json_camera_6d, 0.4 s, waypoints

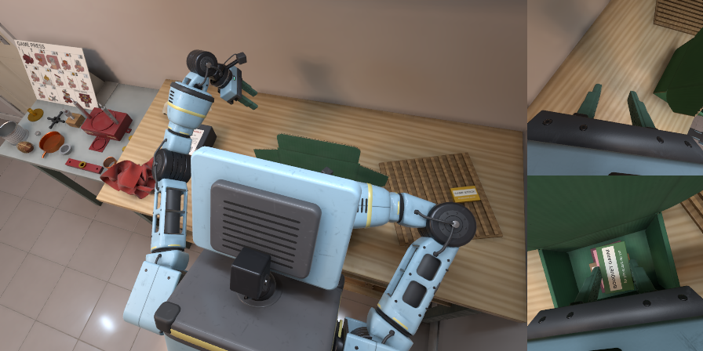R 165 78 963, 29 8 95, 92 25 -30, 48. L -34 -248 1033, 67 33 67, 4 88 -47, 46. Base. Camera 1034, -15 -46 -87
{"right": {"position": [0.165, 0.078, 0.963], "rotation": [0.262, -0.965, -0.002, 0.921, 0.251, -0.299], "gripper": 0.048}, "left": {"position": [-0.034, -0.248, 1.033], "rotation": [0.741, -0.341, -0.578, 0.038, 0.881, -0.471], "gripper": 0.046}, "base": [0.000, 0.000, 0.000]}

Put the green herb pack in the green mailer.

{"right": {"position": [0.143, 0.076, 0.968], "rotation": [0.218, -0.976, 0.007, 0.941, 0.209, -0.266], "gripper": 0.038}, "left": {"position": [-0.034, -0.248, 1.033], "rotation": [0.741, -0.341, -0.579, 0.038, 0.881, -0.471], "gripper": 0.046}, "base": [0.000, 0.000, 0.000]}
